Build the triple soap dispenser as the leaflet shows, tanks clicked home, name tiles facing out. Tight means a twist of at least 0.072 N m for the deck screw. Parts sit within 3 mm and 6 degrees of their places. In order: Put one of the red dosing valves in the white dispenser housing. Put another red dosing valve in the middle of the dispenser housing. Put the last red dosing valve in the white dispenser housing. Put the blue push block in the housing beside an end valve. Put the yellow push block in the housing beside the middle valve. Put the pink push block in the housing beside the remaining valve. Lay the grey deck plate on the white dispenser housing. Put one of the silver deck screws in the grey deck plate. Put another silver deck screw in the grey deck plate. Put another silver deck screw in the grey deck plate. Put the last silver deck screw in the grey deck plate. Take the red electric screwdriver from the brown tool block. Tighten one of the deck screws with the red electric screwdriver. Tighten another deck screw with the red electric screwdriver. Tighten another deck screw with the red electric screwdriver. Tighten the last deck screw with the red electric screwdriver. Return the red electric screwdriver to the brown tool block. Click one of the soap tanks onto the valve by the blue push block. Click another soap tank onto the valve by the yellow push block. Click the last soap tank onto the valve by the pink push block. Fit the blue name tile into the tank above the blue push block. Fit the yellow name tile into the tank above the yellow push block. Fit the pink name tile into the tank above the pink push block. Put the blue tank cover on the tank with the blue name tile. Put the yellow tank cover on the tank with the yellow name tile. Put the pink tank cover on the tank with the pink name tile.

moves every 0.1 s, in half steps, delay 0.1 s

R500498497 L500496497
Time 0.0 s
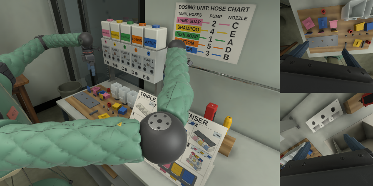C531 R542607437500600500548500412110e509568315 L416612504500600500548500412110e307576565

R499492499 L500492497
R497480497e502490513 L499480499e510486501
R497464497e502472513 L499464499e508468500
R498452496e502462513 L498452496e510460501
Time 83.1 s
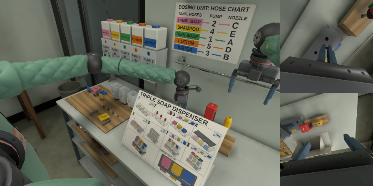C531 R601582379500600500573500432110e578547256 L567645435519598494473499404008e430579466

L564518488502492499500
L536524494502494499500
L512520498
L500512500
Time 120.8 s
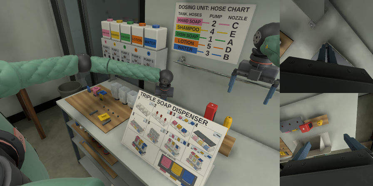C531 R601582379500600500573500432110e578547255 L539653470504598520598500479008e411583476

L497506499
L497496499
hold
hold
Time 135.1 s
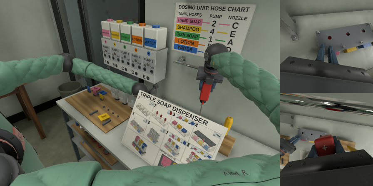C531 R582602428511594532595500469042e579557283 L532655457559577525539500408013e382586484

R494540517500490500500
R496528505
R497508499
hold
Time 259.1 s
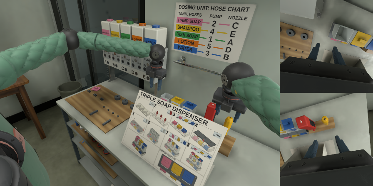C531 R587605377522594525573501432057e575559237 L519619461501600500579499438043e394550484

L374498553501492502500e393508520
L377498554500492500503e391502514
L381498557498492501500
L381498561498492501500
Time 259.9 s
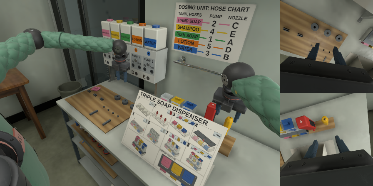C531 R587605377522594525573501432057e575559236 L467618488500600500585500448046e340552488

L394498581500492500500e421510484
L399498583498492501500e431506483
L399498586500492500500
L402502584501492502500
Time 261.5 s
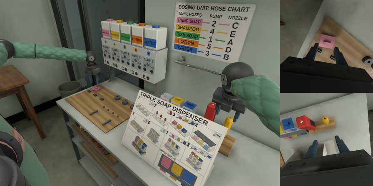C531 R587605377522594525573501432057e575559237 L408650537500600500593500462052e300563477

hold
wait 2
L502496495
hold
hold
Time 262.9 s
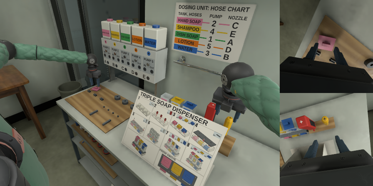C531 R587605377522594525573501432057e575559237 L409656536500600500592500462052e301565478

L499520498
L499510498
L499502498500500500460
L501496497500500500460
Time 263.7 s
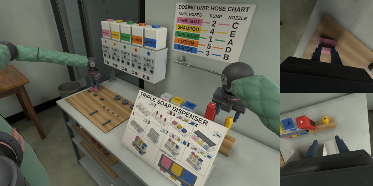C531 R587605377522594525573501432057e575559237 L409661536500600500593500462029e302567478

L507464492e516488507
L531452474500502500500e521488509
L559448454500504500500e535492515
L583456439500506500500e555490522
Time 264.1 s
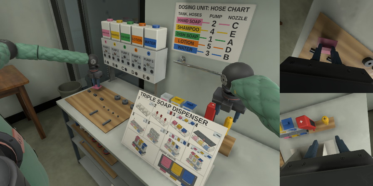C531 R587604377522594525573501432057e575559237 L414654533500600500592500461029e303564479

L595470427500508500500
L597478424500508500500
L600478420500508500500e581498526
L594476423500508500500e583492523
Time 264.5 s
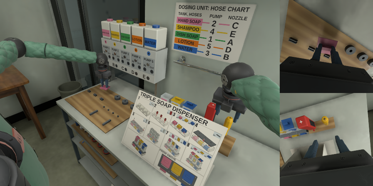C531 R587605377522594525573501432057e575559237 L435648517500600500590500456029e314563483

L597472419500508500500e589498522
L597470419500508500500e591494521
L594470421499508498500e594494517
L591466420499508498500e592496513
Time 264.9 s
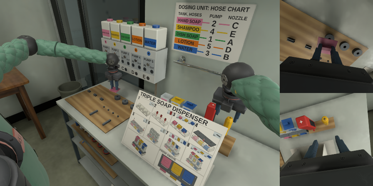C531 R587605377522594525573501432057e575559237 L456643500500600500587500450029e331561487

L592464418500508500500e600496511
Re502496512 L589464421500508500500e602492508
L592462422499508498500e607488503
L594464426499508498500e609494499
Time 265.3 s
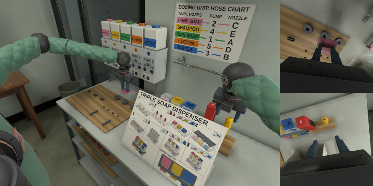C531 R587605377522594525573501432057e575558236 L477635482500600500584500445029e350558489

Re504508516 L598462433500508500500e613494495
L602464437500508500500e620490489
L606466444500510500500e623490483
L610464455499510498500e620494477
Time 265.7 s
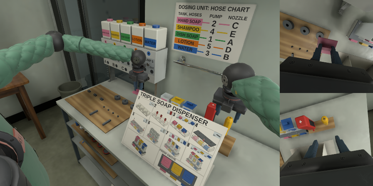C531 R587605377522594525573501432057e575559236 L500628467500600500580500440029e373555488

L612468463499508498500e623502471
L615472476502508499500e628502464
L615478485502508499500e621506458
L600492491501506497500e609510458
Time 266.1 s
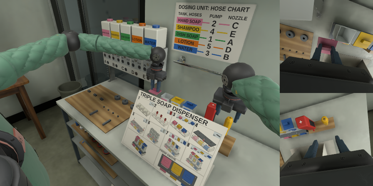C531 R587605377522594525573501432057e575559237 L526622460499600500576501435029e398552482

L579508493501506497500
L549514498
L521520500
L503514501
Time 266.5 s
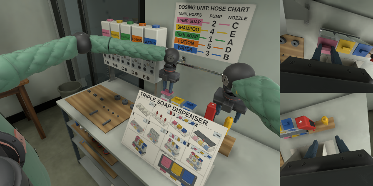C531 R587605377522594525573501432057e575559237 L541624459500600500573500432029e415554476

hold
hold
hold
hold
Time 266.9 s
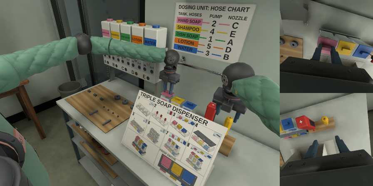C531 R587605377522594525573501432057e575559237 L542625459500600500573500432029e416555475

hold
L495498503
L493498504
hold
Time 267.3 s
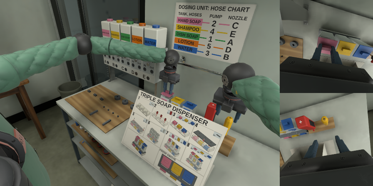C531 R587605377522594525573501432057e575559237 L542626459500600500573500432029e416555475

hold
hold
L497500499
L497504499
L497506499
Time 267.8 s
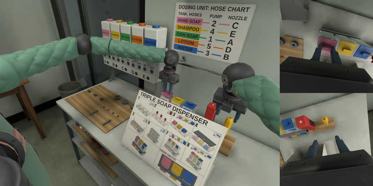C531 R587605377522594525573501432057e575559237 L541626459500600500573500432029e415555475

L497506499500502500500
L497506499
L497504499500500500500
L496504500
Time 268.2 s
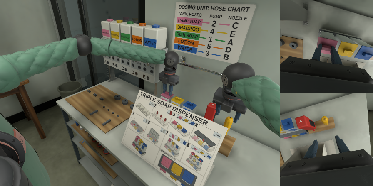C531 R587605377522594525573501432057e575559237 L541628459500600500573500431029e416557475

L496506500
L497504499
hold
hold
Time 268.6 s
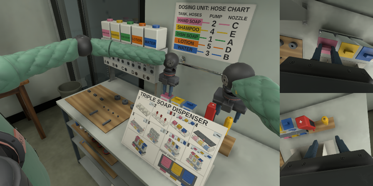C531 R587605377522594525573501432057e575559237 L541630459500600500573500432029e416558475

L497496499500500500511
hold
hold
hold
hold
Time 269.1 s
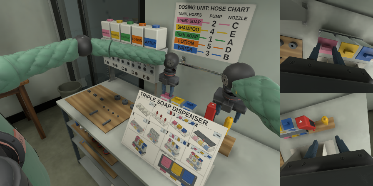C531 R587605377522594525573501432057e575559237 L541629459500600500573500432040e416558475

L496484500
L496466500
L488446491e507480496
L475434475e496468500
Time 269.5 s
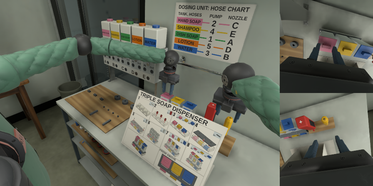C531 R587605377522594525573501432057e575559237 L541625459500600500573500432040e415556475

L459440459
L449462448
L453476453
L468488467
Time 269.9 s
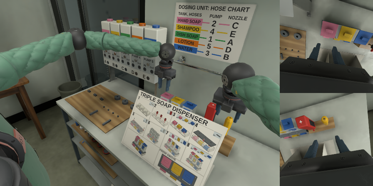C531 R587605377522594525573501432057e575559237 L532614450500600500573500432040e409549478

L483494482
L492496493
hold
hold
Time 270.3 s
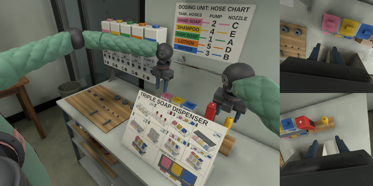C531 R587605377522594525573501432057e575559237 L530614446500600500573500432040e407549479

hold
hold
hold
L497498499
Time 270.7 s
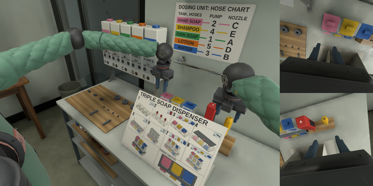C531 R587605377522594525573501432057e575559237 L529614446500600500573500432040e407549479

hold
hold
hold
hold
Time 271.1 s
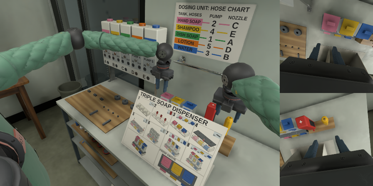C531 R587605377522594525573501432057e575559237 L529614446500600500573500432040e407549479

done
